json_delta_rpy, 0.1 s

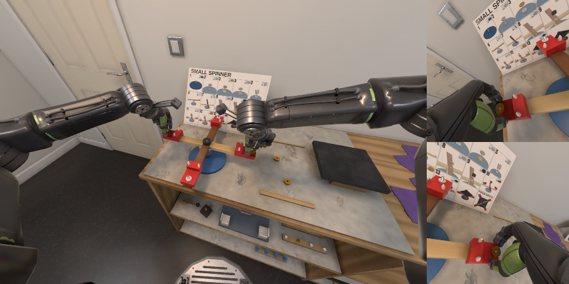R 474 -118 133, 0 1 -100, 79 -62 0, 32, tips 15 23 125, 24 71 125, 6 70 125, -10 40 66, -22 39 60. L 564 225 134, 1 -1 -100, -100 -7 -1, 33, tips 16 -23 125, 24 -70 126, 6 -70 125, -10 -40 66, -22 -39 59. Base. Head 3 44. Camera 106 5 511, 72 4 -69, 5 -100 0

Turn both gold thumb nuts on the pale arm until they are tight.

{"left": {"grip": 0.35}}
